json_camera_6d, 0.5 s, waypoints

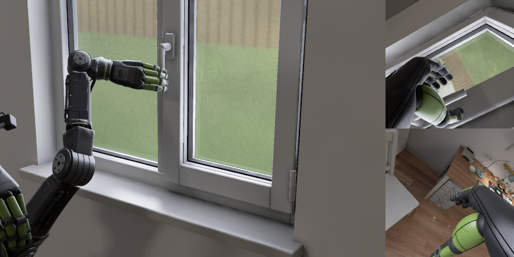R -339 182 1043, -1 96 26, 80 17 -58, 96, tips 15 -12 123, 21 106 124, 4 106 125, -13 107 122, -28 104 102. L -110 -129 1678, 68 6 73, -70 -21 68, 55, tips 15 -14 124, 21 -84 125, 5 -83 125, -13 -81 122, -27 -87 109. Camera 1835, 1 -96 -27
{"right": {"position": [-0.339, 0.182, 1.043], "rotation": [0.600, -0.205, 0.773, 0.800, 0.169, -0.576], "gripper": 0.096, "thumb": [0.015, -0.012, 0.123], "index": [0.021, 0.106, 0.124], "middle": [0.004, 0.106, 0.125], "ring": [-0.013, 0.107, 0.122], "little": [-0.028, 0.104, 0.102]}, "left": {"position": [-0.110, -0.129, 1.678], "rotation": [-0.191, 0.976, 0.104, -0.704, -0.210, 0.679], "gripper": 0.055, "thumb": [0.015, -0.014, 0.124], "index": [0.021, -0.084, 0.125], "middle": [0.005, -0.083, 0.125], "ring": [-0.013, -0.081, 0.122], "little": [-0.027, -0.087, 0.109]}}

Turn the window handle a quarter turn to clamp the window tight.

{"right": {"position": [-0.340, 0.183, 1.040], "rotation": [0.600, -0.207, 0.773, 0.800, 0.168, -0.576], "gripper": 0.096, "thumb": [0.015, -0.012, 0.123], "index": [0.021, 0.106, 0.124], "middle": [0.004, 0.106, 0.125], "ring": [-0.013, 0.107, 0.122], "little": [-0.028, 0.104, 0.102]}, "left": {"position": [-0.140, -0.127, 1.644], "rotation": [-0.188, 0.977, 0.100, -0.705, -0.205, 0.679], "gripper": 0.060, "thumb": [0.015, -0.010, 0.124], "index": [0.021, -0.085, 0.125], "middle": [0.004, -0.084, 0.125], "ring": [-0.012, -0.086, 0.122], "little": [-0.028, -0.087, 0.109]}}
